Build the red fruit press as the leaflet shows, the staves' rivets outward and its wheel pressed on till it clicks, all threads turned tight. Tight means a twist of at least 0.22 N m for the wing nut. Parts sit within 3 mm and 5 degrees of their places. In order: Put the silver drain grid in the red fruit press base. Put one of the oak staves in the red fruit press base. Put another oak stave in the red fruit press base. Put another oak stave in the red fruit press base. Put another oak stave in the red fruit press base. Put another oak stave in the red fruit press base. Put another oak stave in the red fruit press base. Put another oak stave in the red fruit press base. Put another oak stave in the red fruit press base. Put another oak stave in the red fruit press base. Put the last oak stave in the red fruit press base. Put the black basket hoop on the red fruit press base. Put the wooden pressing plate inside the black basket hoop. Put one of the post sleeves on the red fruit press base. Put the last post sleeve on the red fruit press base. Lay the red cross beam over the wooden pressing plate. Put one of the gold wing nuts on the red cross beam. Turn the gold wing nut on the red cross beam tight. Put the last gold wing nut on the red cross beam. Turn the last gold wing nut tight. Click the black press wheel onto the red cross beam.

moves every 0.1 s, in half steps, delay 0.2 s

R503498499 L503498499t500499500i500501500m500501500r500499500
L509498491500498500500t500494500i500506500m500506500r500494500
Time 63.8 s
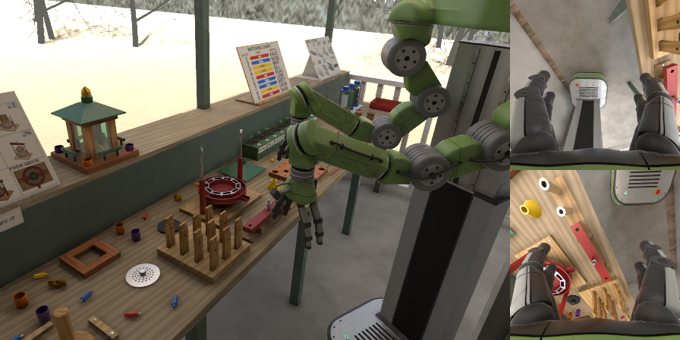C527 R542644545500600500552500415126t518426647i518574647m482574647r482426647e615608536 L533644447500600500448500585126t518574647i518426647m482426647r482574647e609598450

L520500479500496500500t500488500i500512500m500512500r500488500
L538502459500492500500t500489500i500511500m500511500r500489500
L553504438500488500500t500491500i500511500m500511500r500489500
L567506425500484500500t500494500i500511500m500511500r500489500
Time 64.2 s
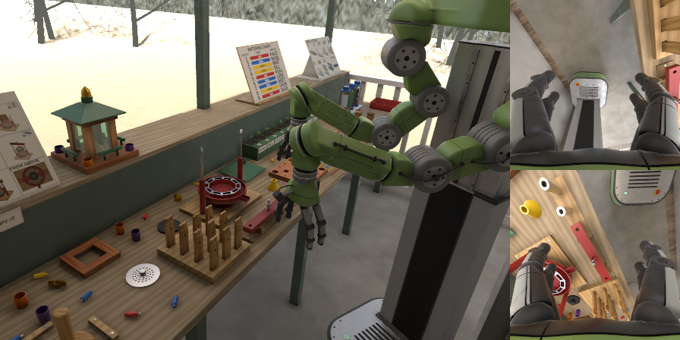C527 R542644545500600500552500415126t518426647i518574647m482574647r482426647e615608536 L535645444500600500446500584113t518564647i518436647m482436647r482564647e610599449

L574506415500482500500t500495500i500511500m500511500r500489500
L577506410500480500500t500495500i500511500m500511500r500489500
L578506408501480498500t500493500i500511500m500511500r500489500
L578508408499480497500t500492500i500511500m500511500r500489500
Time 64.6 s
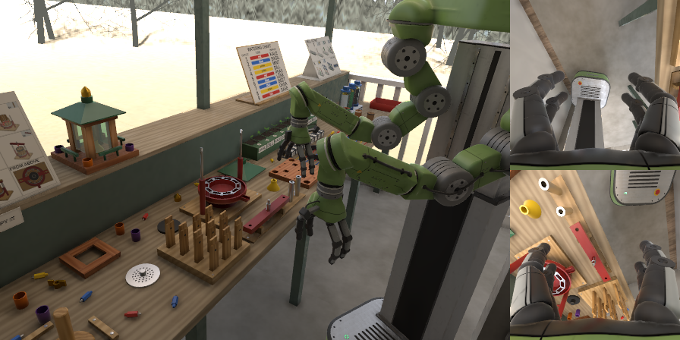C527 R543644545500600500552500415126t518426647i518574647m482574647r482426647e615608536 L549646428499600500437499577091t518556647i518449647m482449647r482551647e621604443

L578508408499480497500t500492500i500511500m500511500r500489500
L578508408498480499500t500491500i500512500m500512500r500488500
L580506409498480499500t500491500i500512500m500512500r500488500
L580506409499480497500t500491500i500512500m500512500r500488500
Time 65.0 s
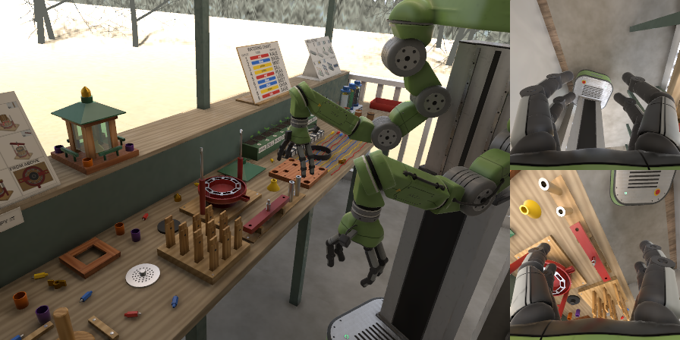C527 R542644545500600500552500415126t518426647i518574647m482574647r482426647e614608536 L567648407499600500425499566065t518545647i518464647m482464647r482536647e635608437

L578506408499482497500t500489500i500506500m500506500r500494500
L577508410498480499500t500488500i500505500m500505500r500495500
L577508410498480499500t500495499i500502499m500502499r500498499
L574506415498482499500t500491497i500516495m500516495r500484495
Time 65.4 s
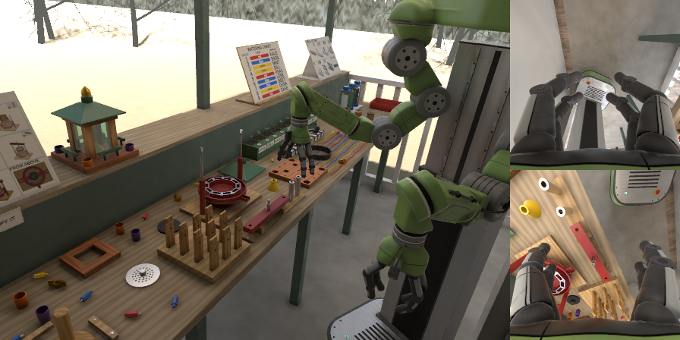C527 R543644545500600500552500415126t518426647i518574647m482574647r482426647e614608536 L581649390500600501417499556043t518533647i518474647m482474647r482526647e640608433

L567506425498484499500t500497500i500501500m500501500r500499500
L551504441498488499500t500494499i500507498m500507498r500493498
L535502460498492499500t500484495i500518493m500518493r500482493
L518500478t500500501i500495501m500495501r500505501
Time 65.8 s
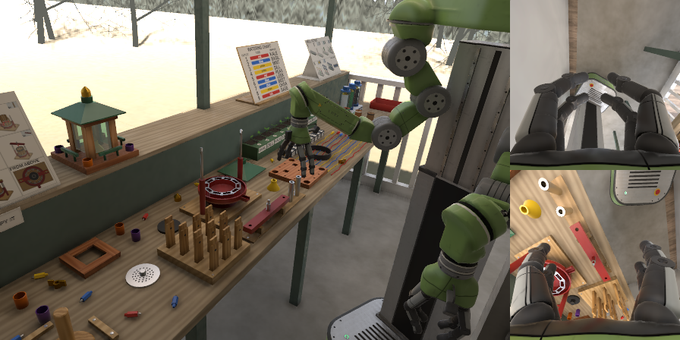C527 R543644545500600500552500415126t518426647i518574647m482574647r482426647e614608536 L596651373499600500411499545027t518525646i518481645m482481645r482519645e645609428

L508500493500498500500
hold
hold
hold
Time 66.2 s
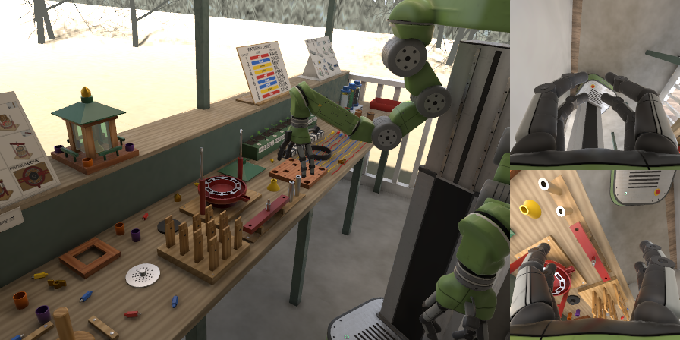C527 R543644545500600500552500415126t518426647i518574647m482574647r482426647e614608536 L599651368499600500410499543027t518523646i518480646m482480646r482520646e646609426

hold
hold
L504498502
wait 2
L501498503
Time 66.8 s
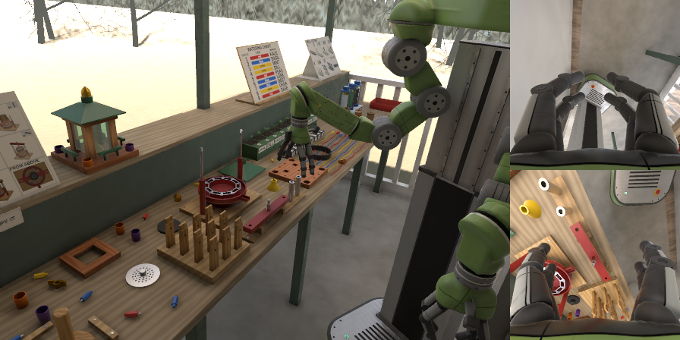C527 R543644545500600500552500415126t518426647i518574647m482574647r482426647e614608536 L599651368500600500410500543031t518524647i518477646m482477646r482523646e646609426

B501500498
B504501491
B509502482
B514502472
B518502463
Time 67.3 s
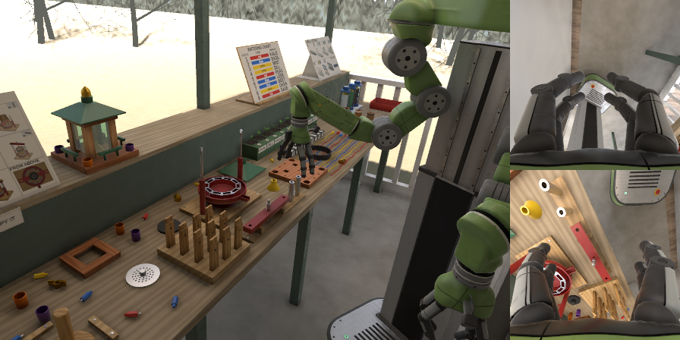C527 R543644546500600500551500414126t518426647i518574647m482574647r482426647e614608536 L596650369499600500410499544031t518524647i518477646m482477646r482523646e643609425

B522503455
B525504447
B529504440
B532504433
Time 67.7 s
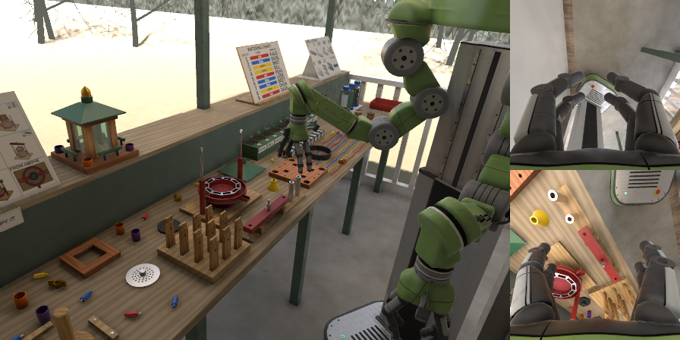C527 R542644554500600500540500409126t518426647i518574647m482574647r482426647e611608536 L575651372499600500416499554031t518524647i518477646m482477646r482523646e626609422

B535504428
B537504423
B538504420
B540504417
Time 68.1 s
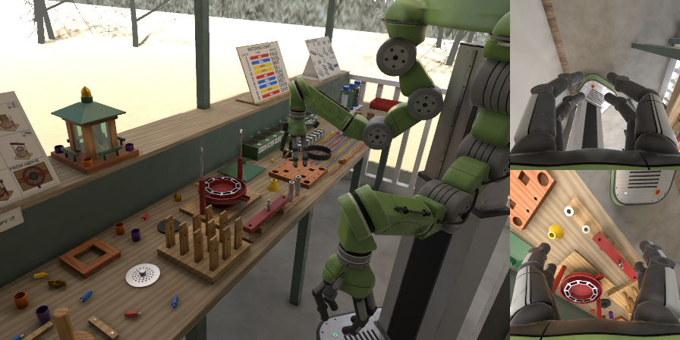C527 R543644566500600500524500403126t518426647i518574647m482574647r482426647e608608536 L544651381499600500426499568031t518524647i518477646m482477646r482523646e606609422

B541504416
B541504416
B540504416
B540504417
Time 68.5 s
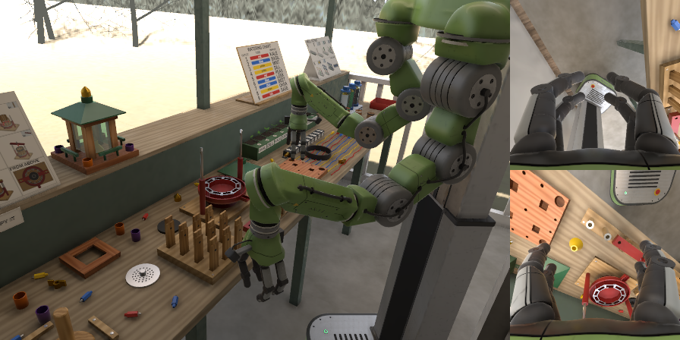C527 R547644582500600500500500400126t518426647i518574647m482574647r482426647e604608538 L504651402500600500445500583031t518524647i518477646m482477646r482523646e574609427

B538504420
B537504424
B534504428
B532504434
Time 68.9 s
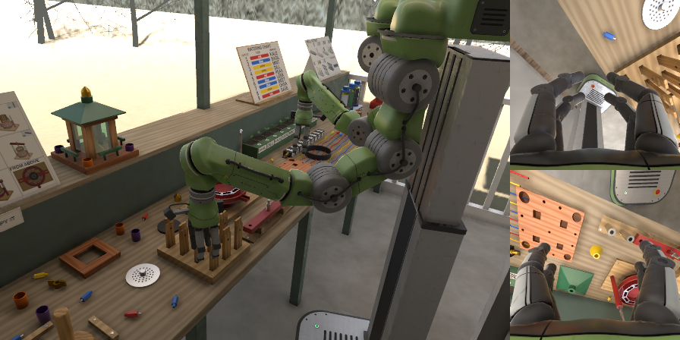C527 R555644597500600500476500403126t518426647i518574647m482574647r482426647e600608540 L470651433500600500466500594031t518524647i518477646m482477646r482523646e545609440

B528504441
B525504448
B521503456
B517502464
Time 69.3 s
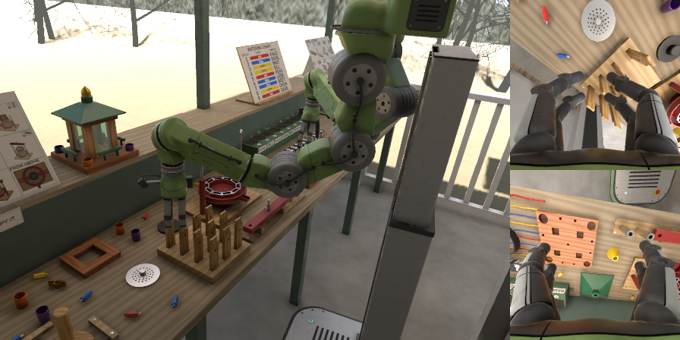C527 R564644608500600500458500409126t518426647i518574647m482574647r482426647e597608543 L449651463500600500485500599031t518524647i518477646m482477646r482523646e523609455

B513502473
B509502482
B504501492
L502498496500500500500
